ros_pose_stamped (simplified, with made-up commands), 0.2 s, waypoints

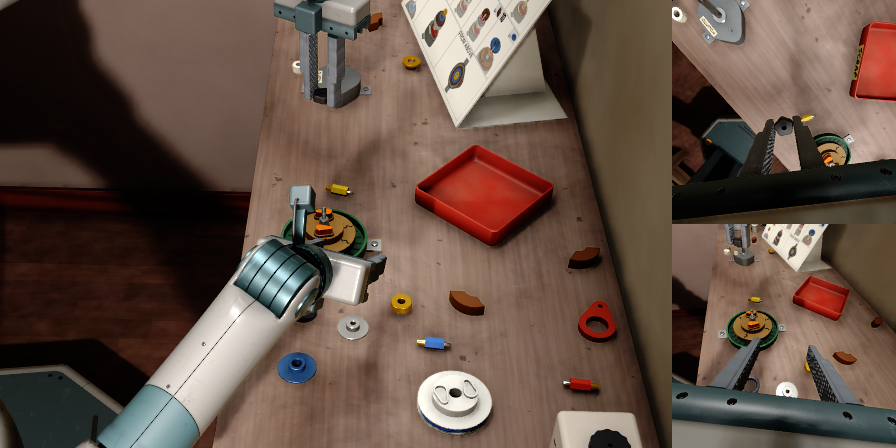R 629 -217 96, 37 73 -57, 89 -45 0, 72. L 627 86 141, 0 0 -100, 80 -60 0, 28. Base. Camera 513 -1127 951, 8 75 -66, 99 -11 0
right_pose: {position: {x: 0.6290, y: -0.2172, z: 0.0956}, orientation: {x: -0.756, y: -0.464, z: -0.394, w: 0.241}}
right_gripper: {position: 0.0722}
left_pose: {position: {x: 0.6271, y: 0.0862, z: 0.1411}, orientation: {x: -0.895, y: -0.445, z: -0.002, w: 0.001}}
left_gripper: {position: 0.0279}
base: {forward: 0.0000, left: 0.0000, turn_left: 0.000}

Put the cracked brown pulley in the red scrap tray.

right_pose: {position: {x: 0.6197, y: -0.1503, z: 0.0963}, orientation: {x: -0.734, y: -0.498, z: -0.382, w: 0.260}}
left_pose: {position: {x: 0.6272, y: 0.0867, z: 0.1411}, orientation: {x: -0.895, y: -0.445, z: -0.002, w: 0.001}}
left_gripper: {position: 0.0000}
base: {forward: 0.0001, left: 0.0000, turn_left: 0.000}
